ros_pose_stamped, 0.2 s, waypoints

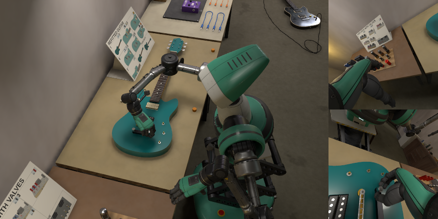R 484 -41 75, 1 -2 -100, -66 75 -2, 21, tips 23 25 125, 24 61 125, 6 61 125, -10 40 66, -21 39 59. L 337 415 258, 0 0 -100, -100 0 0, 96, tips 15 12 123, 21 -106 124, 4 -106 125, -13 -107 122, -28 -104 102. Base. Camera 438 1024 1400, -3 -68 -74, -100 7 -3
right_pose: {position: {x: 0.4836, y: -0.0408, z: 0.0751}, orientation: {x: -0.354, y: 0.935, z: -0.009, w: 0.002}}
right_gripper: {position: 0.0211}
right_thumb: {thumb_x: 0.0227, thumb_y: 0.0247, thumb_z: 0.1250}
right_index: {index_x: 0.0240, index_y: 0.0609, index_z: 0.1252}
right_middle: {middle_x: 0.0065, middle_y: 0.0608, middle_z: 0.1252}
right_ring: {ring_x: -0.0099, ring_y: 0.0403, ring_z: 0.0661}
right_little: {little_x: -0.0212, little_y: 0.0391, little_z: 0.0594}
left_pose: {position: {x: 0.3366, y: 0.4151, z: 0.2581}, orientation: {x: -0.707, y: 0.707, z: 0.000, w: 0.000}}
left_gripper: {position: 0.0960}
left_thumb: {thumb_x: 0.0150, thumb_y: 0.0120, thumb_z: 0.1231}
left_index: {index_x: 0.0211, index_y: -0.1057, index_z: 0.1242}
left_middle: {middle_x: 0.0040, middle_y: -0.1062, middle_z: 0.1253}
left_ring: {ring_x: -0.0125, ring_y: -0.1069, ring_z: 0.1215}
left_little: {little_x: -0.0282, little_y: -0.1044, little_z: 0.1022}
base: {forward: 0.0000, left: 0.0000, turn_left: 0.000}

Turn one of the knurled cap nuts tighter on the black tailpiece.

right_pose: {position: {x: 0.4849, y: -0.0386, z: 0.0747}, orientation: {x: -0.382, y: 0.924, z: -0.008, w: -0.002}}
right_gripper: {position: 0.0146}
right_thumb: {thumb_x: 0.0146, thumb_y: 0.0272, thumb_z: 0.1246}
right_index: {index_x: 0.0240, index_y: 0.0559, index_z: 0.1252}
right_middle: {middle_x: 0.0065, middle_y: 0.0569, middle_z: 0.1252}
right_ring: {ring_x: -0.0099, ring_y: 0.0402, ring_z: 0.0655}
right_little: {little_x: -0.0207, little_y: 0.0388, little_z: 0.0593}
left_pose: {position: {x: 0.3371, y: 0.4155, z: 0.2582}, orientation: {x: -0.707, y: 0.707, z: 0.000, w: 0.000}}
